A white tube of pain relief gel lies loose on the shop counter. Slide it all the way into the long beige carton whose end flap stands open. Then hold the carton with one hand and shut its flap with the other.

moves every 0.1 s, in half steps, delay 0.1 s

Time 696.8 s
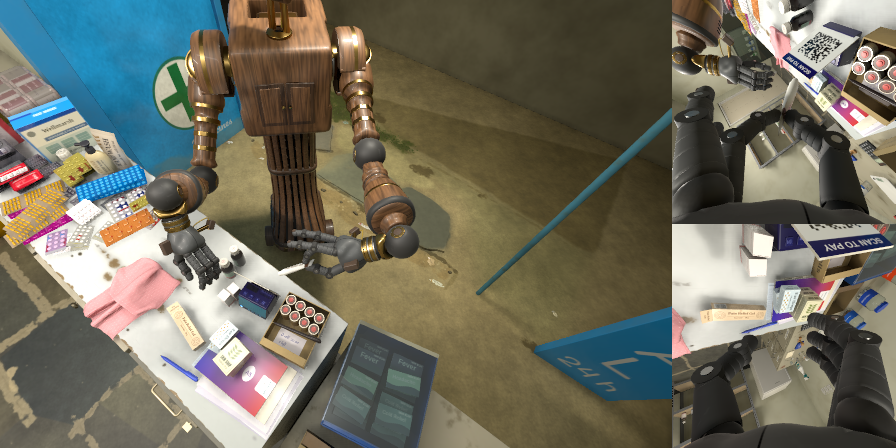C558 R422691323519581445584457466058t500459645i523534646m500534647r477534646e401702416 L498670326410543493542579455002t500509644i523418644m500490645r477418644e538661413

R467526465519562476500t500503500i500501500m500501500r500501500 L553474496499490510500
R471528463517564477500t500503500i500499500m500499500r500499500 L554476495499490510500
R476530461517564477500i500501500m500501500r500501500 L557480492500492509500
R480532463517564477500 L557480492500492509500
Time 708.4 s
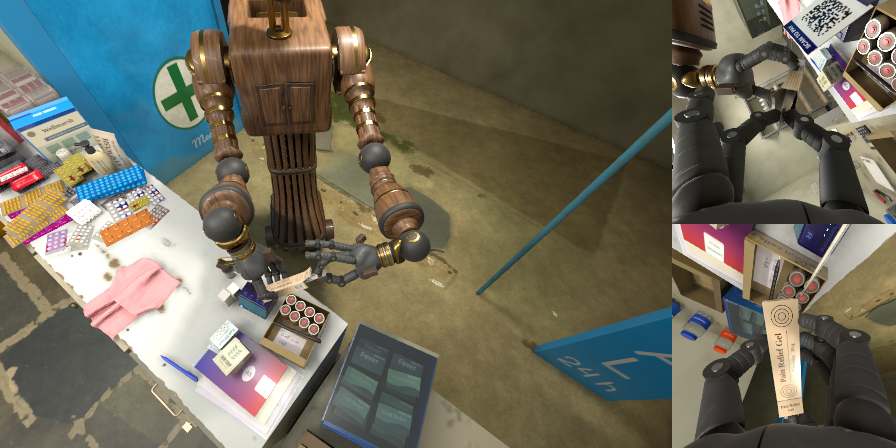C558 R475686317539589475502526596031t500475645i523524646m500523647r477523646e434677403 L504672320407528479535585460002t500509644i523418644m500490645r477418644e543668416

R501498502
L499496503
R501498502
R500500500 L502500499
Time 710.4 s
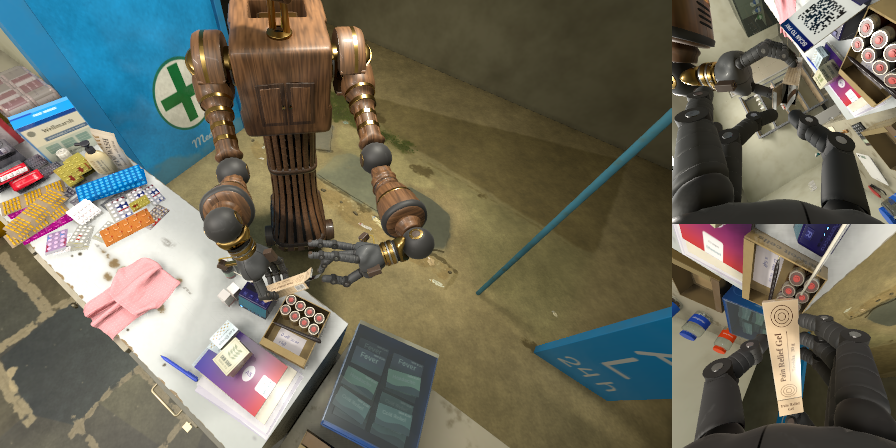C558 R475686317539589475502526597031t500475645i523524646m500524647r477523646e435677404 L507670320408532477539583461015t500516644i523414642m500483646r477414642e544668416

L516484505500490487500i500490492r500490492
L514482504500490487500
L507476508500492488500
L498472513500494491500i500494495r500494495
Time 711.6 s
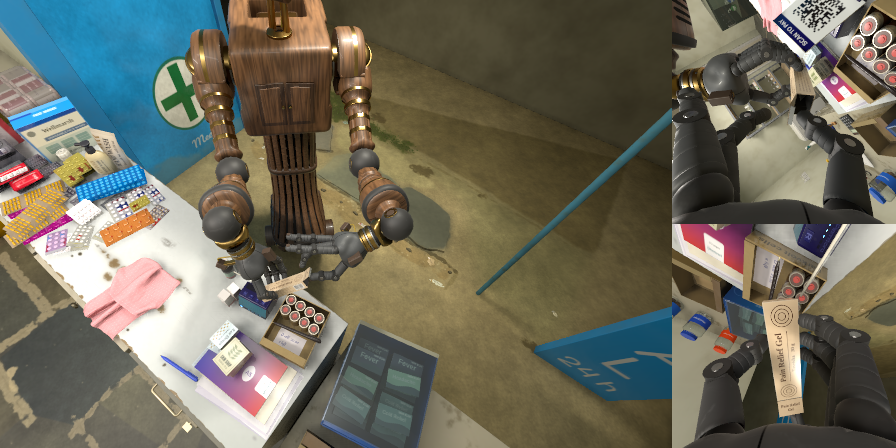C558 R474686317539589475502526596031t500475645i523524646m500524647r477523646e434677404 L497669322416543468553577464029t500524645i523406636m500478646r477405636e536677418

R501498502 L483510498i500495496r500496496
R501498502 L487506500i500496496r500496496
L492502502i500496496r500496496
R498498501 L496500500i500496496r500496496
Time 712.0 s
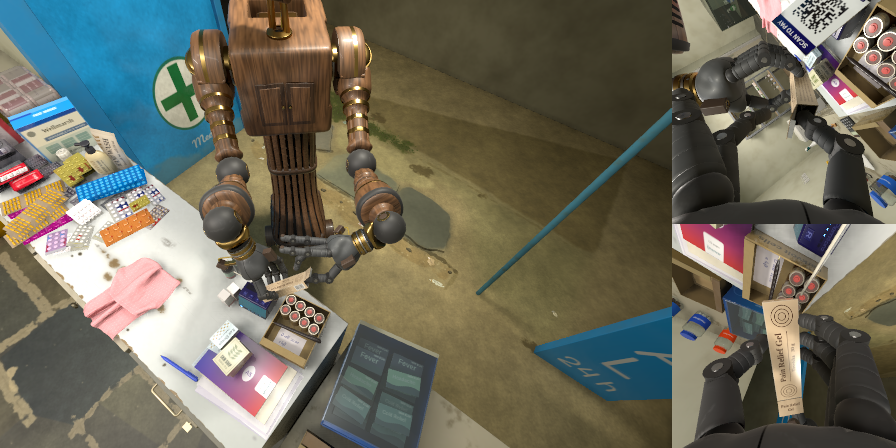C558 R475686317539589475502526596031t500475645i523524646m500524647r477523646e434677403 L494671321416543468553577465029t500524645i523402633m500478646r477403634e534678418

Li500496496r500496497
Ri500495499r500494498 Li500496497
hold
Lr500496496
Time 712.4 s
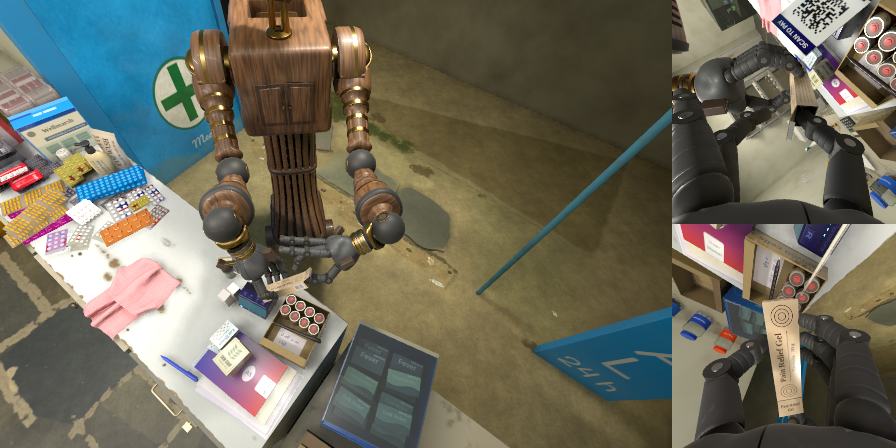C558 R475686317539589475502526596031t500475645i523524646m500524647r477523646e434677403 L493671321416543468553577465029t500524645i523402633m500478646r477401633e533678418

L497496504i500496496
Lr500496497
Li500496497
hold
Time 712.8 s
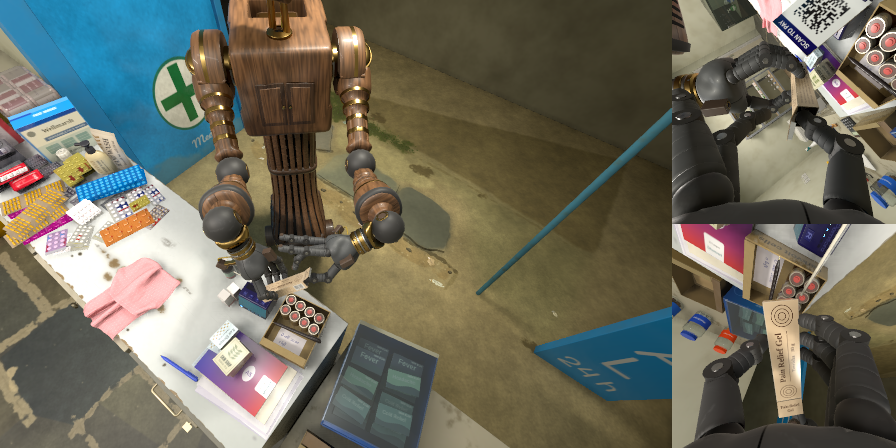C558 R474686317539589475502526596031t500475645i523524646m500524647r477523646e434677403 L493671321416543468553577464029t500524645i523401632m500478646r477400631e533679419

L498498501r500499499
hold
R501498502 L505496502
R496500497 L513496500501500497500
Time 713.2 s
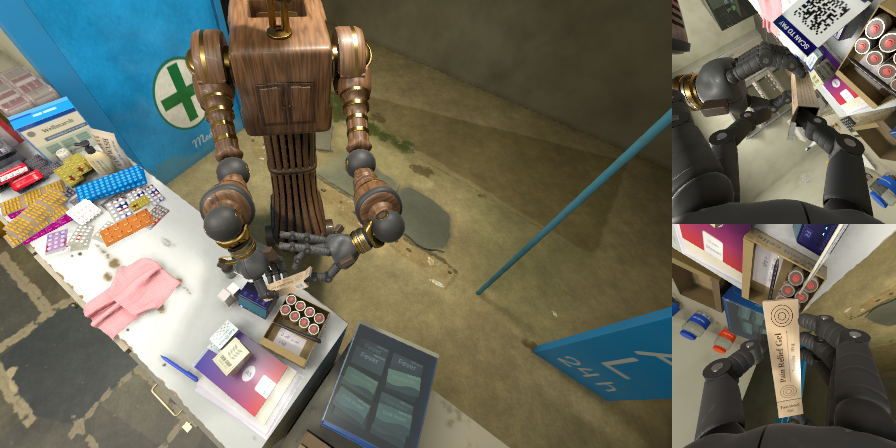C558 R475685317539589475502526596031t500475645i523524646m500524647r477523646e435677404 L493670322416543468553577464029t500524645i523397629m500478646r477398629e533678419

L521500497
L528508494
L530514493
L528516494
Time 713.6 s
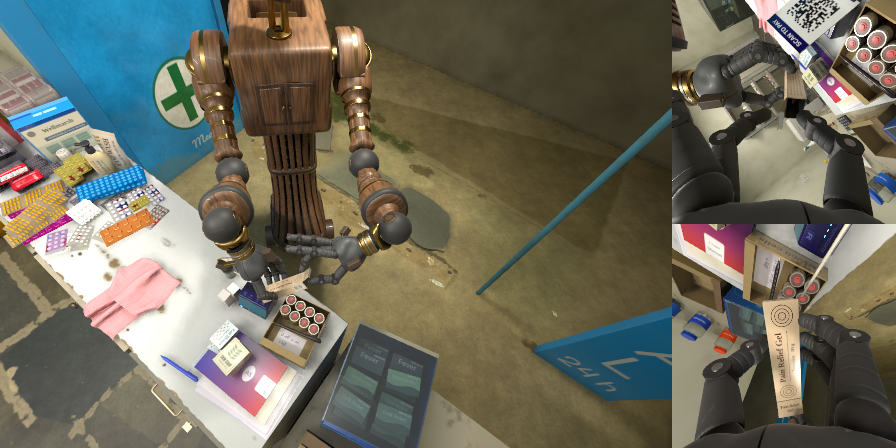C558 R474686317539589475502526596031t500475645i523524646m500524647r477523646e434677403 L498672320416544468554577465029t500524645i523397629m500478646r477398629e536677418

L521518493
R501500502 L516520491
L508518493
R500498500 L502514495
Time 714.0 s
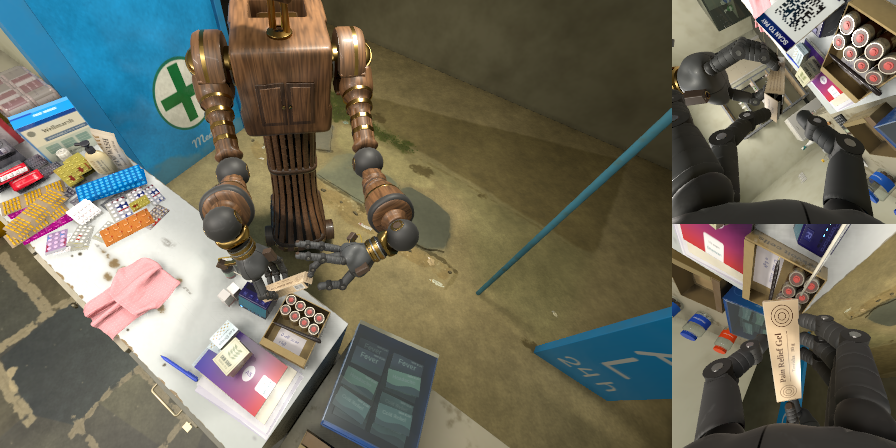C558 R475686317539589475502526596031t500475645i523524646m500524647r477523646e434677403 L503676318416544468554577465030t500524645i523397629m500477646r477398629e539676418

L498512496
L495506498
L496504500
L500502500
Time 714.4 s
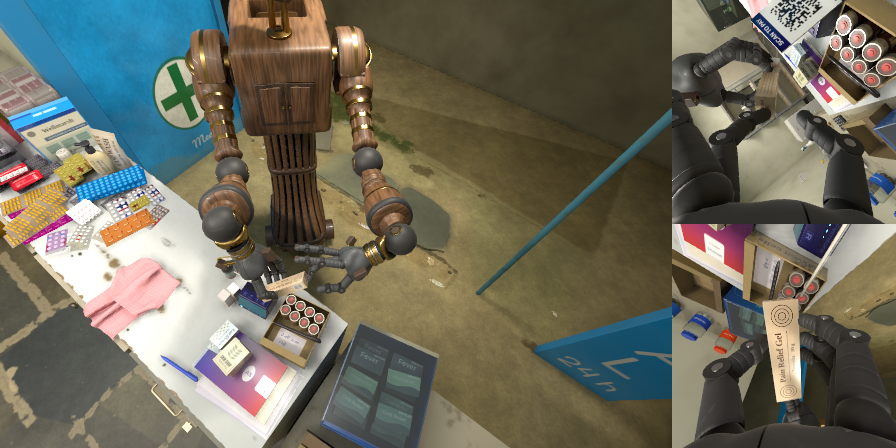C558 R474686317539589475503526596031t500475645i523524646m500524647r477523646e434677404 L502678317416544468554577465029t500524645i523397629m500477646r477398629e538675418

L503502501
hold
R499498503 Lm500499501
L498498501
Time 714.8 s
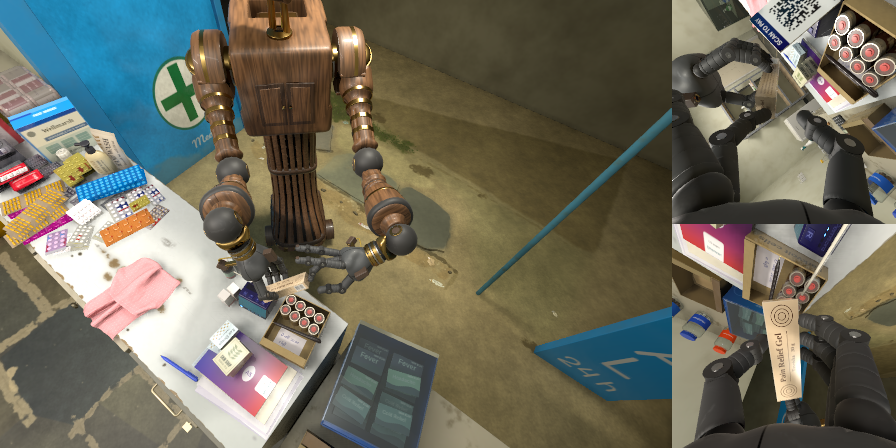C558 R475686317539589475502526596031t500475645i523524646m500524647r477523646e434677403 L502679317416544468554577465029t500524645i523397629m500478646r477398629e539676418

hold
hold
hold
R498498501 Lm500499500
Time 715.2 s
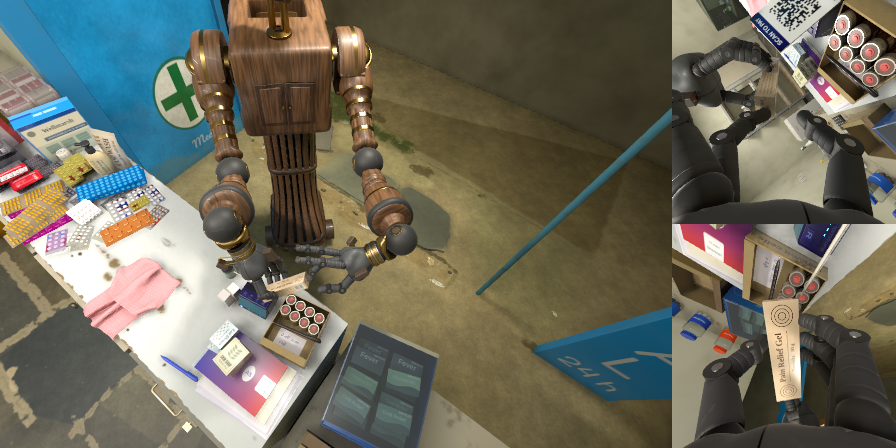C558 R475686317539589475502526596031t500475645i523524646m500524647r477523646e434677403 L502679317416544468554577465030t500524645i523397629m500477647r477398629e539675418

L496500500
R499498503 L496500502
hold
R501496502 L499498503
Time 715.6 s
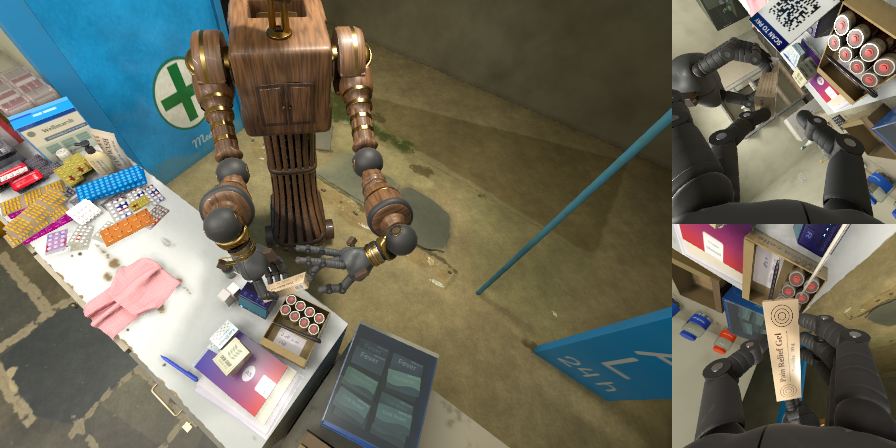C558 R475686317539589475502526597031t500475645i523524646m500524647r477523646e434677403 L503679318416544468554577465030t500524645i523397629m500477646r477398629e539675418

R499498498 L496500497
R494502497 L498500496
R475512495 L510490506
R454522495500504500500 L526478515
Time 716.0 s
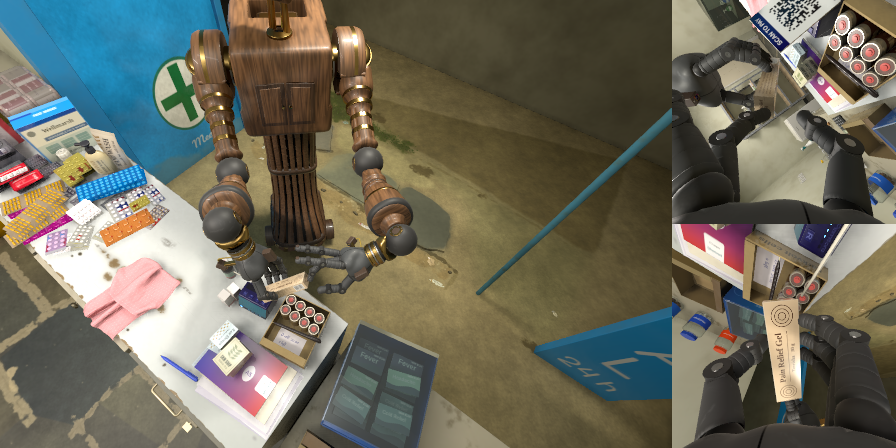C558 R474686316539589475502526596031t500475645i523524646m500524647r477523646e434677403 L503679317416544468554577465030t500524645i523397629m500477647r477398629e539675418

R436516491508526498500 L537470521
R425500488516548496500 L541466525m500501500
R429496486519560497500 L541470521
R435498485520564496500 L536476517
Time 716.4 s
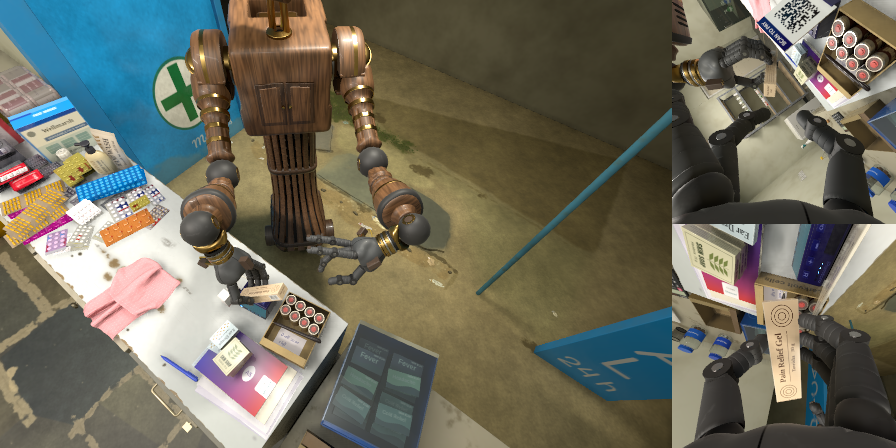C558 R458689314534590473527518594031t500475645i523524646m500524647r477523646e426680403 L510672322416544468554576465030t500524645i523397629m500477647r477398629e543676419

R440500487519564494500 L530480513
R443500488518566495500 L522484511
R442502490515566494500 L511490508
R445506491515566494500
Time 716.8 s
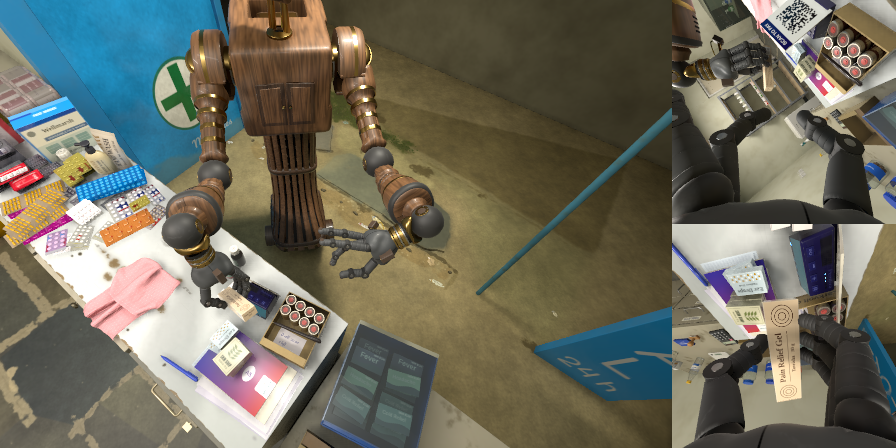C558 R445689311523593472570504571031t500475645i523524646m500524647r477523646e421678401 L516668324416544468554577465029t500524645i523397629m500477647r477398629e547676420

R445512491515568494500 L496498502
R448512492514568492500
R451516493511568492500 L500500500
R454518491510568493500
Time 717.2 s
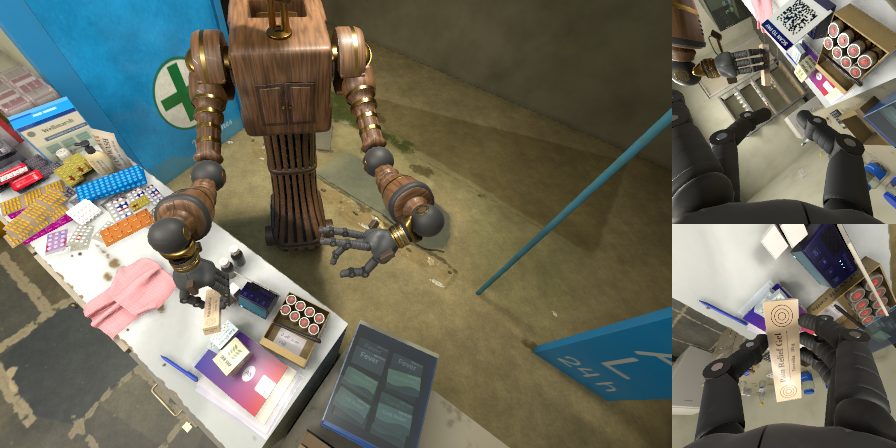C558 R433692309514595472596493526031t500475645i523524646m500524647r477523646e417677400 L516668324416544468554577465029t500524645i523397629m500477647r477398629e547676420

R457522492510566493500
R458522493509566491500
R460524494507566492500
R464526492507566492500
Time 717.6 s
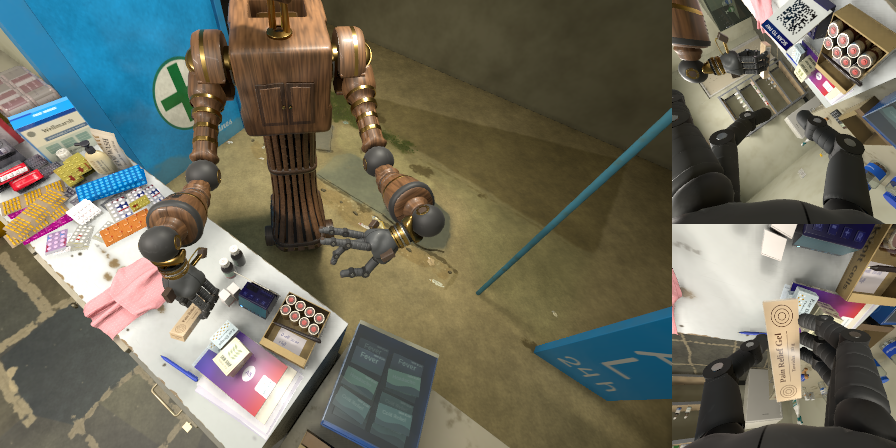C558 R423697307506596474596487475031t500475645i523524646m500524647r477523646e413677400 L516668324416544468554577465029t500524645i523397629m500477647r477398629e548676420

R467528493506566490500
R468528492504566491500
R471528493502564492500
R474528494501564490500
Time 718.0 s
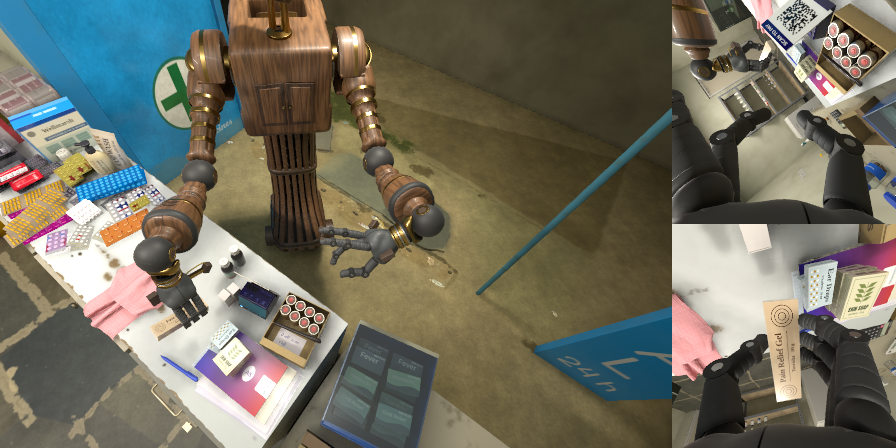C558 R416704305500597477570483431031t500475645i523524646m500524647r477523646e411676399 L516668324416544468554577465029t500524645i523397629m500477647r477398629e547676420

R476530493500564488500
R479528491500562488500
R481526490500562488500
R484526491500562488500
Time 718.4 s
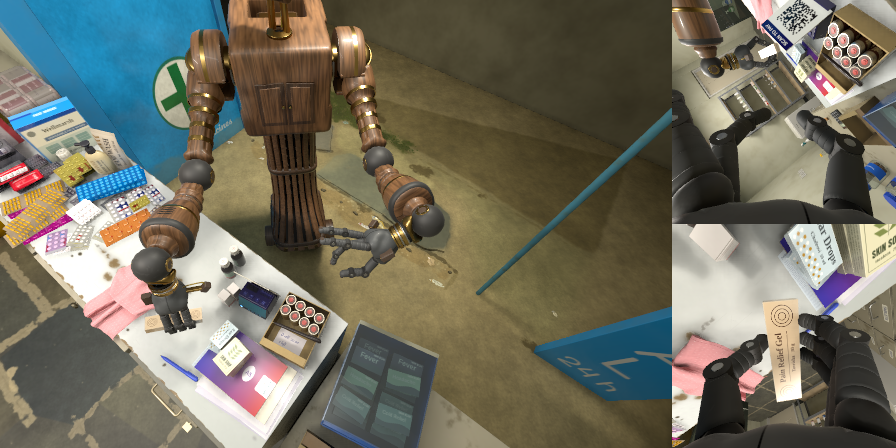C558 R410711303498598478528480406031t500475645i523524646m500524647r477523646e409676399 L516668324416544468554577465029t500524645i523397629m500477647r477398629e547676420

R488526491500562487500
R491524491498562488500
R493522490498560488500
R497522490499560485500
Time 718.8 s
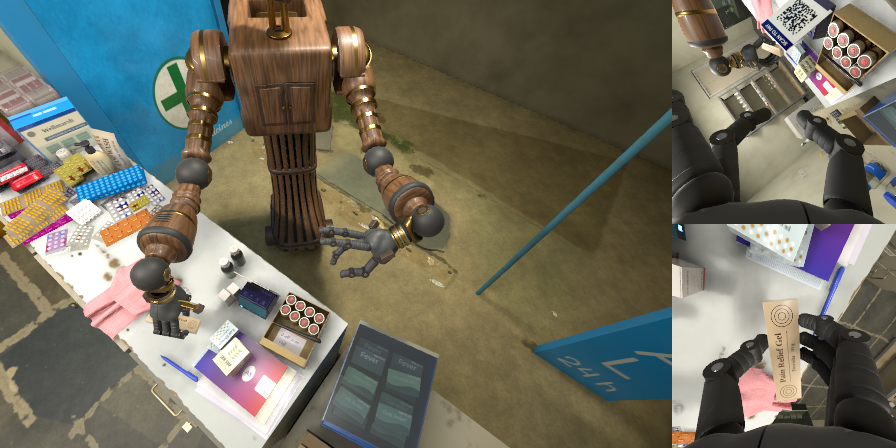C558 R408717301497598479479479404031t500475645i523524646m500524647r477523646e408673398 L516668324416544468554577465029t500524645i523397629m500477647r477398629e548676420

R499520489498560483500
R500522488496558484500
R502528487497550486500
R504538491498538488500
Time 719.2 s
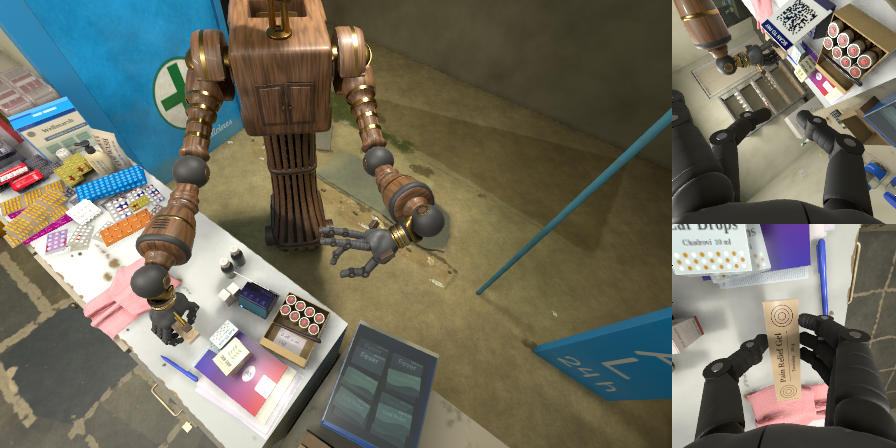C558 R408722298499598479438483424031t500475645i523524646m500524647r477523646e407670397 L516668324416544468554577465029t500524645i523397629m500477647r477398629e548676420

R503542496499522494500
R500542500
R500534500
R500528500
